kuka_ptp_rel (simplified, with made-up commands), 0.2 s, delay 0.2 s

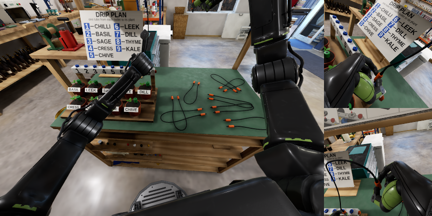R joints 94 35 -35 72 56 -87 67, 641 -252 439, 40 61 -69, 86 -50 5, 2, tips 18 33 107, 19 57 108, 6 45 64, -10 42 58, -22 41 53. L joints 69 -1 -53 75 2 -80 128, 690 -58 219, 68 -56 -48, -61 -79 7, 2, tips 18 -34 106, 18 -57 108, 7 -45 64, -10 -42 57, -21 -41 52. Torso joints 376. Base. Camera 101 -19 493, 65 -14 -74, -21 -98 0

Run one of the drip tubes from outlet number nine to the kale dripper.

R: PTP_REL {A1 0.04, A2 -0.11, A3 -0.04, A4 -0.04, A5 -0.06, A6 0.00, A7 0.06}
R: GRIP(0.0)
L: GRIP(0.5)
